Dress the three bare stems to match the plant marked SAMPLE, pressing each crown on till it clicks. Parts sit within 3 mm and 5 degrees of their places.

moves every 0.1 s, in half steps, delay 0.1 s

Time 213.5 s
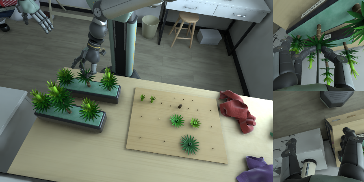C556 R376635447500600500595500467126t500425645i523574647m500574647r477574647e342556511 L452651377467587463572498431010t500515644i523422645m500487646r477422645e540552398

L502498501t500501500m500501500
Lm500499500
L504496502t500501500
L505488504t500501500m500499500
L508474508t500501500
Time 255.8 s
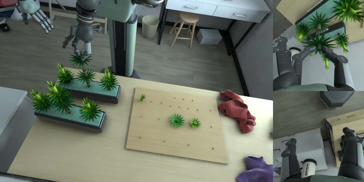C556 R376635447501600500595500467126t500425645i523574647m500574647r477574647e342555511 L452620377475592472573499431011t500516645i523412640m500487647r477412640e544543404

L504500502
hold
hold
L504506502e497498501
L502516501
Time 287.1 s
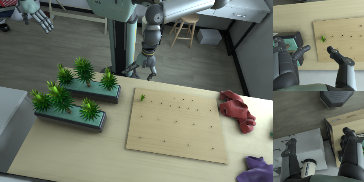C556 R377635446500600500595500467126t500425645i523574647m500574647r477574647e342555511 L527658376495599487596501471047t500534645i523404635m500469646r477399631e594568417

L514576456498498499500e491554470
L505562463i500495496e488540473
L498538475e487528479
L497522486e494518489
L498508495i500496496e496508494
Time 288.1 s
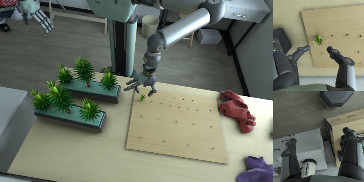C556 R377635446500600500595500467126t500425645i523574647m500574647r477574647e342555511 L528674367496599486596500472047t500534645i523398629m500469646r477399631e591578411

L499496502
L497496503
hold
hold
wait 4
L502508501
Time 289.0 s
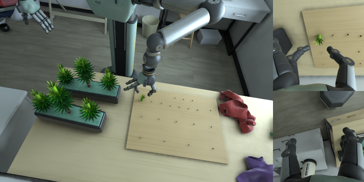C556 R377635446500600500595500467126t500425645i523574647m500574647r477574647e342555511 L528673367496599486596500472047t500534645i523397629m500469646r477399631e591578411

L504520502
L504536502e497526492
L502548501e496532489
L502552501500500500500e494528489
L502542501t500498500m500501500r500498498e495522491
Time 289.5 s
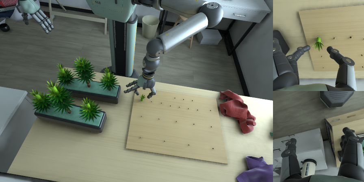C556 R377635446500600500595500467126t500425645i523574647m500574647r477574647e342555511 L528683367496599487596500472047t500534645i523397629m500469646r477399631e591584409

L499528502t500495500m500504500e498516495
L499516502e494510493
L499506502t500495500m500504500
L501502503t500495500m500504500
Lt500495500m500504500
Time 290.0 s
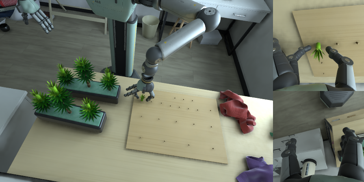C556 R377635446500600500595500467126t500425645i523574647m500574647r477574647e342555511 L528689367496599487596500472038t500529645i523397629m500473646r477400631e590586409

Lt500495500m500504500
Lt500495500m500504500
L499498502t500495500m500504500
Lt500495500m500504500
Lt500495500m500504500
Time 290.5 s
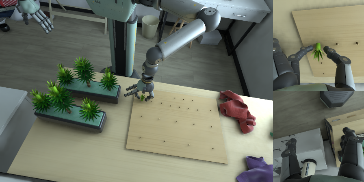C556 R377635446500600500595500467126t500425645i523574647m500574647r477574647e342555511 L528689367496599487596500472026t500522645i523397629m500479646r477400631e590586409

Lt500495500m500504500
Lt500495500m500504500
Lt500495500m500504500
Lt500495500m500504500
Lt500495500m500504500
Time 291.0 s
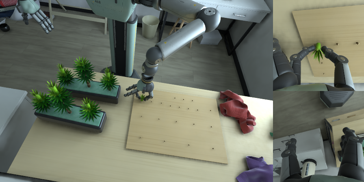C556 R377635446500600500595500467126t500425645i523574647m500574647r477574647e342555511 L528689367496599487596500472014t500516645i523397629m500484646r477400631e590586409

Lt500499500m500501500
Lt500496498i500502502m500507497r500499499
L501488503t500493496i500506505m500513494r500502502
L502472505t500490495m500516493r500505504
L502450516t500491496i500506505r500507505
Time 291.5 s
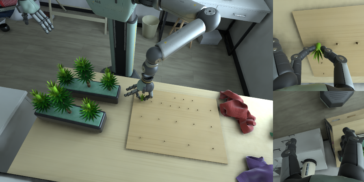C556 R377635446500600500595500467126t500425645i523574647m500574647r477574647e342555511 L528687367496599487596500472010t500513644i523401632m500486646r477401633e591586409

L500430530501500498500t500491496i500506505r500507505
L494408543i500506505r500507505
L486392553500502500500i500507505r500507504
L474386556r500507504e500444515
L464384559e483416510
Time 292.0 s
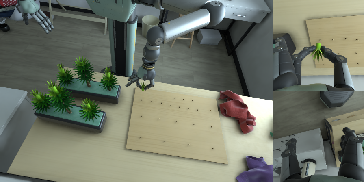C556 R377635446500600500595500467126t500425645i523574647m500574647r477574647e342555511 L526664377495599486596500471010t500513644i523409639m500486646r477413641e595578415

L451386557i500503502r500506503e466398507
L441390555501502498500e455388509
L430394552e442388508
L419400546r500504502e431402503
L409408539e419412500
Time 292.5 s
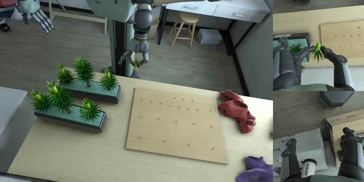C556 R377635446500600500595500467126t500425645i523574647m500574647r477574647e342555511 L512635391497599485595499470010t500513644i523413641m500486646r477419644e583550418

L397414532502502501500e407406510
L390424518e396414510
L384434507502502501500e389434500
L380448490e382454491
L381460473500502500500
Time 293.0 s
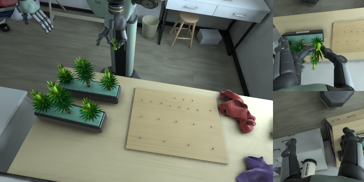C556 R376635447500600500595500467126t500425645i523574647m500574647r477574647e342555511 L483615396497599486595498469010t500513644i523413641m500486646r477422645e555530419

L387474454
L397486441
L422498438
L444504443e430508490
L470504459
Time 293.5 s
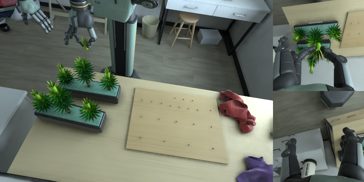C556 R376635446500600500595500467126t500425645i523574647m500574647r477574647e342555511 L455611382498599487595498468010t500513644i523413641m500486646r477422645e527529416

L485502474
hold
hold
hold
hold
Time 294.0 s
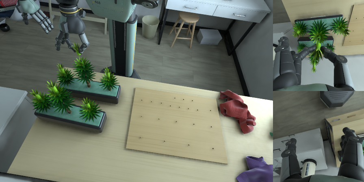C556 R376635447500600500595500468126t500425645i523574647m500574647r477574647e342555511 L451611377497599486595498468010t500513644i523413641m500486646r477422645e524530415

L502498501
hold
hold
L504500502
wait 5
L506498502
hold
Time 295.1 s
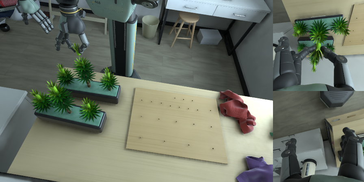C556 R376635447501600500595500467126t500425645i523574647m500574647r477574647e342555511 L451611377497599486595498468010t500513644i523413641m500486646r477422645e524530415

hold
L504500502
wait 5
L504500502
L504504502
L504508500499500502500
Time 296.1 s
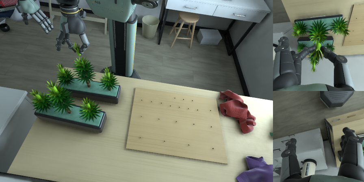C556 R376635447501600500595500467126t500425645i523574647m500574647r477574647e342555511 L452612377497599486595498468010t500513644i523413641m500486646r477422645e525530415

L504510500
L504510502501500503500
L504510502
L504510502499500502500
L504510502498500504500
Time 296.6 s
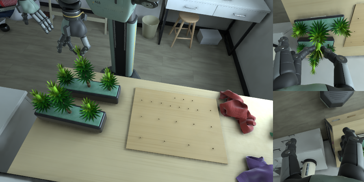C556 R376635446501600500595500467126t500425645i523574647m500574647r477574647e342555511 L452615377496599486595500468010t500513644i523413641m500486646r477422645e526532413

L504508502
L504510502
L504510502
L504510502
L502508501
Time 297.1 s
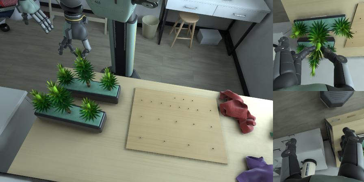C556 R376635446501600500595500468126t500425645i523574647m500574647r477574647e342555511 L452618377494599486595501468010t500513644i523413641m500486646r477422645e528533411

L501510503
L503508503
hold
hold
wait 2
L504500502
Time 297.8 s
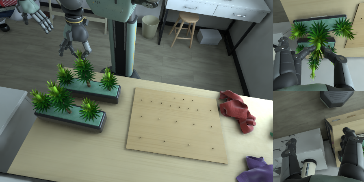C556 R376635447501600500595500467126t500425645i523574647m500574647r477574647e342555511 L452620377494599486595501468010t500513644i523413641m500486646r477422645e528534410

L504502502
L504504502
L504504502
L504502502
L504502502
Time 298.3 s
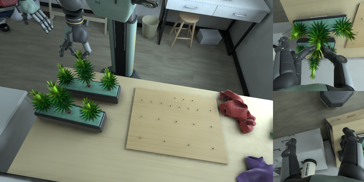C556 R376635446501600500595500467126t500425645i523574647m500574647r477574647e342555511 L452621377494599486595501468010t500513644i523413641m500486646r477422645e528534410

L504502502
L504502502
L504504502
hold
L503506503
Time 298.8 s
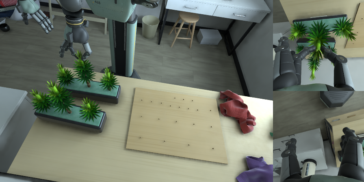C556 R376635447501600500595500467126t500425645i523574647m500574647r477574647e342555511 L452621377494599486595501468009t500513644i523413641m500486645r477422645e528535410

hold
L504508502
L504508502
L504510502
hold
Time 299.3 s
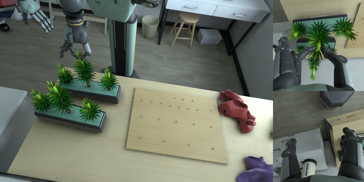C556 R376635447501600500595500467126t500425645i523574647m500574647r477574647e342555511 L452622377494599485595501468009t500513644i523413641m500486645r477422645e528535409

L504498502500500500500
hold
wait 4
L505498504
L505496504503502499500
hold
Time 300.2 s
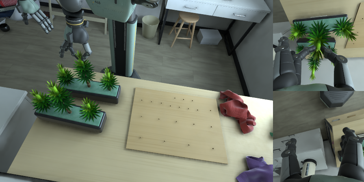C556 R376635446501600500595500467126t500425645i523574647m500574647r477574647e342555511 L452622377494599486595501468010t500513644i523413641m500486645r477422645e528535409

L503494503500500500500
hold
L505492504
hold
hold
L503496503t500494498m500512496
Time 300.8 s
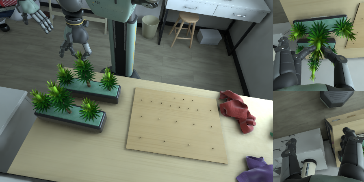C556 R376635446501600500595500467126t500425645i523574647m500574647r477574647e342555511 L452621377494599486595501468010t500513644i523413641m500486646r477422645e528535410

L503498503t500498500m500504499
Lt500501500m500499500
hold
Lm500499500
L503498503t500501500m500499500
L506496511t500503500m500497500
L510492522t500508500i500495496m500494500r500492496
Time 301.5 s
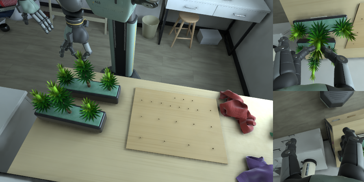C556 R376635446501600500595500468126t500425645i523574647m500574647r477574647e342555511 L452621377494599486595501468014t500515644i523413641m500483646r477422645e528535410

L518484540i500492494m500495500r500486492
L527476559t500503500i500491494m500500501r500485491
L544464575t500504500i500489491m500498500r500487491e548476525
L558456584t500503500i500491493m500498500r500488491e564474534
L570460585t500507500m500494500r500491493e573482533
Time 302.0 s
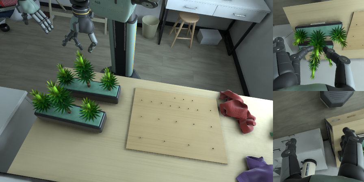C556 R376635446501600500595500468126t500425645i523574647m500574647r477574647e342555511 L459615391494599486595501468025t500522645i523403634m500479646r477405635e540530415

L575472580t500509500m500491500e575490528
L565490567t500511500i500499499m500489500e563498521
L553504553t500512500m500488500r500499499
L534510537t500513500m500488500r500499499
L518510523t500512500i500498498m500490500
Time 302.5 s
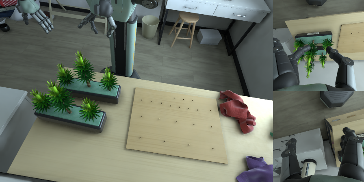C556 R376635447501600500595500467126t500425645i523574647m500574647r477574647e342555511 L476611409494599485595501468051t500534645i523399631m500466647r477398630e556529420

L508506512m500493500
hold
hold
hold
hold
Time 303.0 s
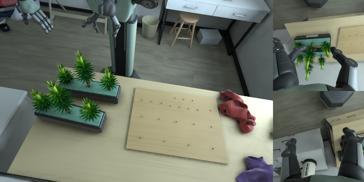C556 R376635446501600500595500467126t500425645i523574647m500574647r477574647e342555511 L477612411494599486595501468069t500544645i523399631m500457647r477398629e557530420

hold
hold
hold
hold
hold
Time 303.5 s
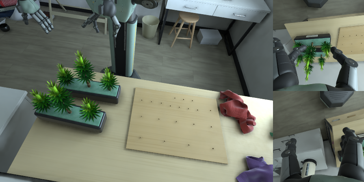C556 R376635446501600500595500467126t500425645i523574647m500574647r477574647e342555511 L477612411494599486595501468069t500544645i523399631m500457647r477398629e557530420

done
